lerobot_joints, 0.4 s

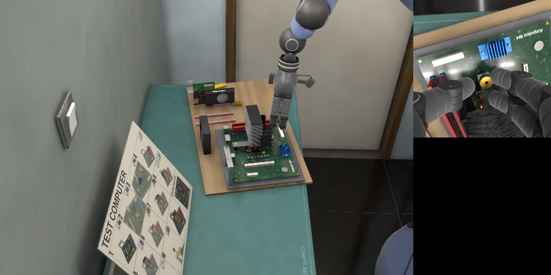R joints 125 27 -110 107 -65 25 90, 740 -9 918, 9 19 -98, 10 98 20, 17, tips 0 -20 176, 15 19 178, -15 19 178. Torso joints 424. Base. Camera 830 1217 1939, 8 -74 -67, -100 -9 -3
{"j1.pos": 125.4, "j2.pos": 26.7, "j3.pos": -109.9, "j4.pos": 106.9, "j5.pos": -65.3, "j6.pos": 25.2, "j7.pos": 89.9, "grip.pos": 11, "thumb_x.pos": 0.0, "thumb_y.pos": -20.3, "thumb_z.pos": 176.3, "index_x.pos": 15.2, "index_y.pos": 18.9, "index_z.pos": 177.5, "middle_x.pos": -15.2, "middle_y.pos": 19.3, "middle_z.pos": 177.7, "t1.pos": 424.4, "forward.pos": 0.0, "left.pos": 0.0, "turn_left.pos": 0.0}

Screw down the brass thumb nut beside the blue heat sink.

{"j1.pos": 126.9, "j2.pos": 26.4, "j3.pos": -110.2, "j4.pos": 106.3, "j5.pos": -65.3, "j6.pos": 26.9, "j7.pos": 89.8, "grip.pos": 30, "thumb_x.pos": 0.0, "thumb_y.pos": -38.4, "thumb_z.pos": 176.3, "index_x.pos": 15.2, "index_y.pos": 36.7, "index_z.pos": 177.6, "middle_x.pos": -15.2, "middle_y.pos": 36.3, "middle_z.pos": 177.7, "t1.pos": 424.7, "forward.pos": 0.1, "left.pos": 0.0, "turn_left.pos": 0.0}
